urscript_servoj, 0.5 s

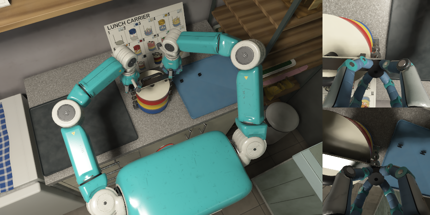R joints 133 44 -127 88 141 -67 161, 484 -161 208, 0 0 -100, -48 -88 0, 20, tips 0 -17 122, 17 0 122, 0 16 122, -16 0 122. L joints 105 30 -75 75 -74 95 -153, 479 34 209, 0 0 -100, -76 65 0, 20, tips 0 16 121, 17 0 122, 0 -17 122, -16 0 122. Torso joints 467. Base. Camera -93 126 1156, 40 -17 -90, -38 -93 0
servoj([2.3195, 0.7646, -2.2141, 1.5437, 2.4529, -1.1657, 2.8046]) # right
rq_move(215) # right
set_thumb([0.000, -0.017, 0.122]) # right
set_index([0.017, 0.000, 0.122]) # right
set_middle([0.000, 0.016, 0.122]) # right
set_ring([-0.016, 0.000, 0.122]) # right
servoj([1.8400, 0.5161, -1.3147, 1.3006, -1.2832, 1.6587, -2.6714]) # left
rq_move(215) # left
set_thumb([0.000, 0.016, 0.121]) # left
set_index([0.017, 0.000, 0.122]) # left
set_middle([0.000, -0.017, 0.122]) # left
set_ring([-0.016, 0.000, 0.122]) # left
set_torso([0.467])
set_base([0.000, 0.000, 0.0000])

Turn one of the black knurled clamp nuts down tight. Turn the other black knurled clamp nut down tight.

servoj([2.2724, 0.8014, -2.1100, 1.5236, 2.3818, -1.2385, 2.4745]) # right
rq_move(201) # right
set_thumb([0.000, -0.021, 0.122]) # right
set_index([0.021, 0.000, 0.122]) # right
set_middle([0.000, 0.020, 0.122]) # right
set_ring([-0.020, 0.000, 0.123]) # right
servoj([1.8688, 0.5185, -1.3353, 1.2927, -1.2506, 1.6547, -2.3113]) # left
rq_move(203) # left
set_thumb([0.000, 0.020, 0.122]) # left
set_index([0.021, 0.000, 0.122]) # left
set_middle([0.000, -0.020, 0.122]) # left
set_ring([-0.020, 0.000, 0.123]) # left
